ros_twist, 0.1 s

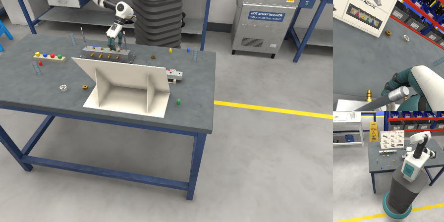R 274 -457 937, -2 -2 -100, 40 -91 1, 27, tips 16 26 124, 24 68 125, 6 68 125, -10 43 56, -22 41 51. Base. Camera 1522 -837 1663, -60 36 -71, 51 86 1

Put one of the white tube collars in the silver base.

twist: {linear: {x: -0.010, y: 0.019, z: -0.007}, angular: {x: 0.00, y: 0.00, z: 0.00}}
gripper: {position: 0.013}
thumb: {thumb_x: 0.000, thumb_y: 0.000, thumb_z: 0.000}
index: {index_x: 0.000, index_y: 0.000, index_z: 0.000}
middle: {middle_x: 0.000, middle_y: 0.000, middle_z: 0.000}
ring: {ring_x: 0.000, ring_y: 0.000, ring_z: 0.000}
little: {little_x: 0.000, little_y: 0.000, little_z: 0.000}
cmd_vel: {linear: {x: 0.000, y: 0.000}, angular: {z: 0.00}}
